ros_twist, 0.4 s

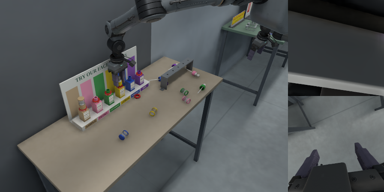R 299 -238 933, 19 -6 -98, 25 -96 11, 94. L 336 647 937, -1 0 -100, 48 -88 0, 37. Base. Camera -647 919 1611, 73 -31 -60, -39 -92 0

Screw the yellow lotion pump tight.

right_twist: {linear: {x: 0.000, y: 0.000, z: 0.000}, angular: {x: 0.00, y: 0.00, z: 0.00}}
right_gripper: {position: 0.094}
left_twist: {linear: {x: 0.001, y: 0.000, z: -0.001}, angular: {x: 0.00, y: 0.00, z: 0.73}}
left_gripper: {position: 0.017}
cmd_vel: {linear: {x: 0.000, y: 0.000}, angular: {z: 0.000}}
